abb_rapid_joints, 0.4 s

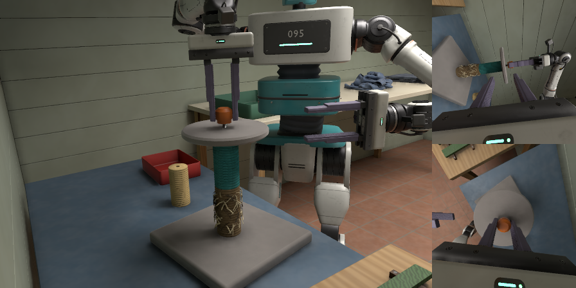R joints 104 9 -97 48 -76 96 -159, 594 -95 314, 0 0 -100, 31 -95 0, 36. L joints 23 51 -37 106 139 -30 5, 509 80 278, 43 -90 -1, 0 0 100, 54. Torso joints 359. Base. Camera 1274 136 461, -90 -33 -28, -33 94 -5
T_ROB_R: MoveAbsJ [104.3,8.6,-97.3,47.9,-76.0,95.7,-159.2], vmax, fine, tool0;
T_ROB_R: g_MoveTo 36.2;
T_ROB_L: MoveAbsJ [22.9,50.9,-37.4,105.6,139.2,-29.6,4.9], vmax, fine, tool0;
T_ROB_L: g_MoveTo 54.4;
Set_torso [359.1];
Set_base [0.0,0.0,0.0];

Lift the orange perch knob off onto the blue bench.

T_ROB_R: MoveAbsJ [106.5,9.9,-96.4,49.9,-75.1,97.7,-157.0], vmax, fine, tool0;
T_ROB_R: g_MoveTo 24.2;
T_ROB_L: MoveAbsJ [23.0,50.9,-37.4,105.7,139.1,-29.5,5.0], vmax, fine, tool0;
